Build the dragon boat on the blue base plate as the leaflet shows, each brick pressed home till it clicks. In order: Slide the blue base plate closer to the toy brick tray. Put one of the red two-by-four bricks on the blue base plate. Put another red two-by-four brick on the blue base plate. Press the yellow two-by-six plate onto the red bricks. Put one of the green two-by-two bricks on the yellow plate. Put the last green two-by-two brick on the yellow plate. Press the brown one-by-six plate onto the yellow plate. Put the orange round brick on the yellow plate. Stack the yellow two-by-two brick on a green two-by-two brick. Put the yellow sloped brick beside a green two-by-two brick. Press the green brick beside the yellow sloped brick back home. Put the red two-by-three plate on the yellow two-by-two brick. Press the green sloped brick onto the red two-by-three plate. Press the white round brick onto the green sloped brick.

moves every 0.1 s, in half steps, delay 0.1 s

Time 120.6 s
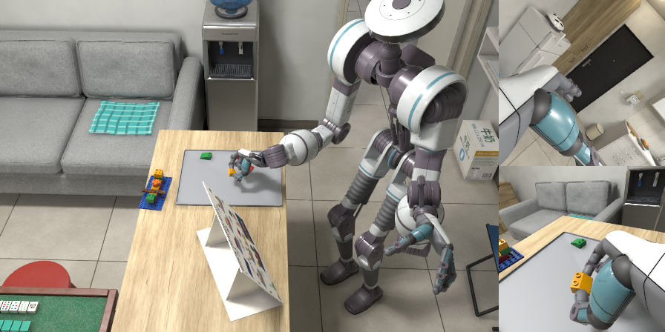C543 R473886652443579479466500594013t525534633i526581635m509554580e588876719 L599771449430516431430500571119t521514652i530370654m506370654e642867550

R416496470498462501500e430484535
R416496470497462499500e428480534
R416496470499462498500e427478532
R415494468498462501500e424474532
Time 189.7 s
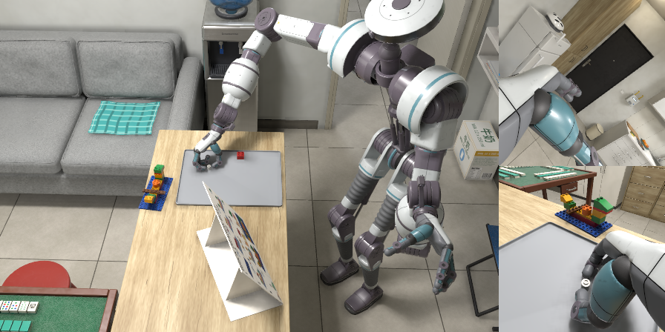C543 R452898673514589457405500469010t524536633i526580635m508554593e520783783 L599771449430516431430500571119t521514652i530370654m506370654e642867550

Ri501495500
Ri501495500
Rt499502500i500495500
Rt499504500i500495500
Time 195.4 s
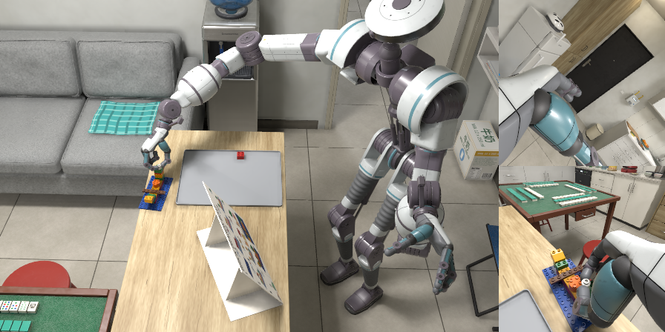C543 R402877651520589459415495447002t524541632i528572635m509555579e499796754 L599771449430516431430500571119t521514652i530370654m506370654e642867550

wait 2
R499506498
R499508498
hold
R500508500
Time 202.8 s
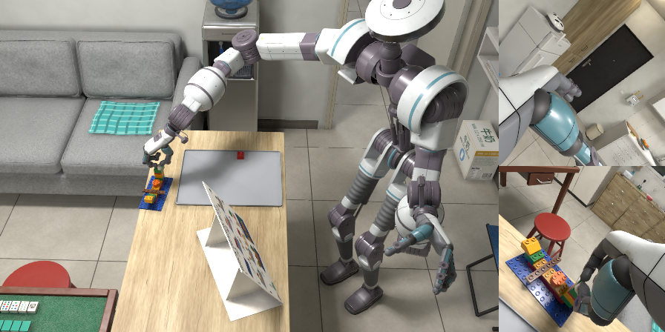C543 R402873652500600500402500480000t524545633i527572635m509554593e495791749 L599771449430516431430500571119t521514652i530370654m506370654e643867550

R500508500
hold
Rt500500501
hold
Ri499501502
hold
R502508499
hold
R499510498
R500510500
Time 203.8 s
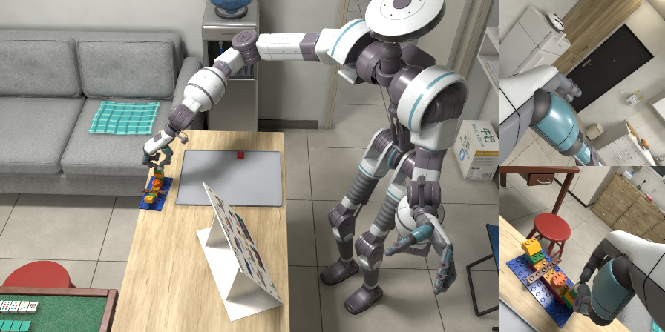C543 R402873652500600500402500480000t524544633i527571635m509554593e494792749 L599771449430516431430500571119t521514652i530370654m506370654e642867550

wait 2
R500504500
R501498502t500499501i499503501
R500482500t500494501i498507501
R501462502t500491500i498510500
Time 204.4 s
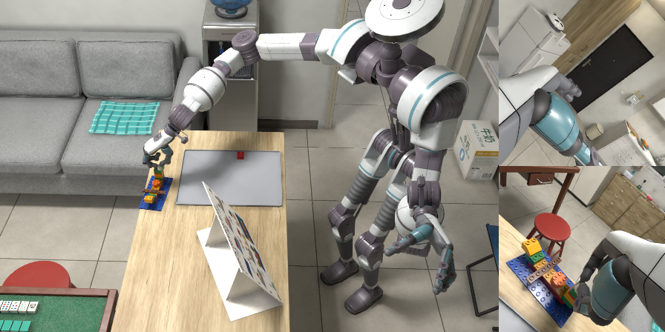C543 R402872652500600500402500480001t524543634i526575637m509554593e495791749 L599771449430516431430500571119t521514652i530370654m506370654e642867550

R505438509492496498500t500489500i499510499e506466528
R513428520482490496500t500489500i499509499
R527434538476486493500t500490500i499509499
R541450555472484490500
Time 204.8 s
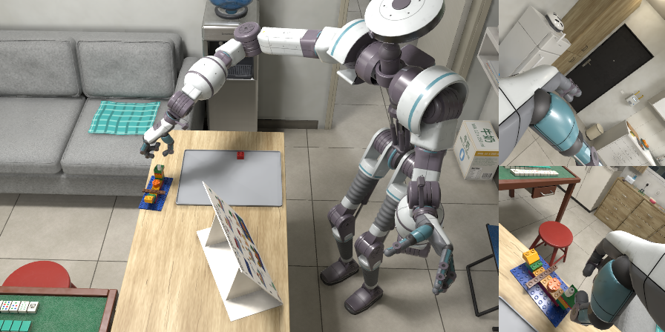C543 R405858655503599490404500474021t524529634i525587636m509554593e499783759 L599771449430516431430500571119t521514652i530370654m506370654e642867550

R549470567469482489500t500497499
R554484571468482487500
R553494569470484487500
R550498564473484487500
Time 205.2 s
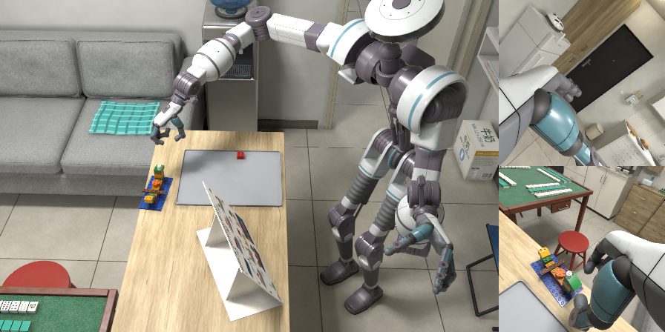C543 R417853669513594470408500461025t524527633i525591635m509554593e511775777 L599771450430516431430500571119t521514652i530370654m506370654e643867550

R540502553479488491500
R529502541486494494500
R517502523
hold
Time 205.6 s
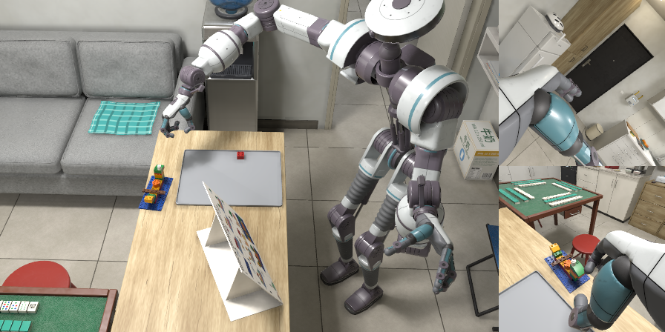C543 R424853678519590461410499456026t524527633i525591635m509554593e518770784 L599771450430516431430500571119t521514652i530370654m506370654e642867550

hold
hold
R500500500
hold
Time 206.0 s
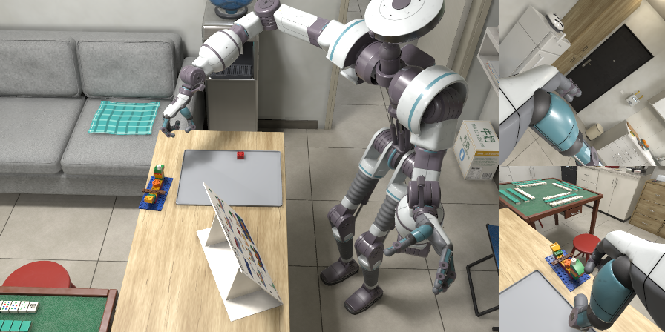C543 R424853678519590461410500456026t524527633i525591635m509554593e518770784 L599771449430516431430500571119t521514652i530370654m506370654e642867550

hold
hold
hold
hold
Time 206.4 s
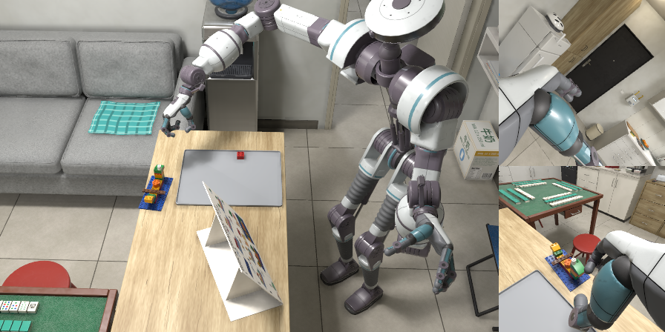C543 R424853678519590461410500456026t524527633i525591635m509554593e518770784 L599771449430516431430500571119t521514652i530370654m506370654e642867550

hold
hold
hold
hold
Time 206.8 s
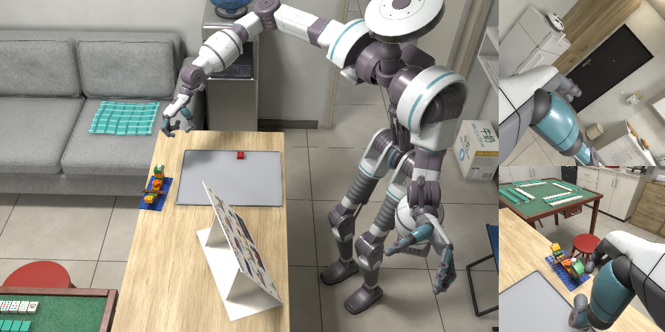C543 R424853678519590461410500456026t524527633i525591635m509554593e518770784 L599771449430516431430500571119t521514652i530370654m506370654e642867550

done
